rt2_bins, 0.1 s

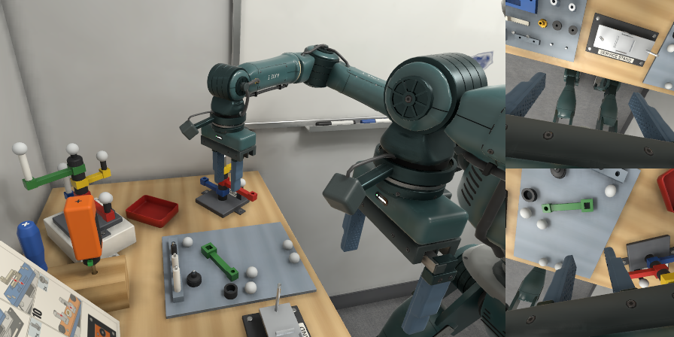R 495 -311 181, 0 0 -100, 52 -85 0, 38. L 414 78 271, 0 0 -100, 0 -100 0, 110. Base. Camera 645 306 555, -28 -84 -47, -96 29 5

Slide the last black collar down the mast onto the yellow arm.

0 130 144 116 128 127 126 166 128 128 128 128 128 128 0 128 128 128
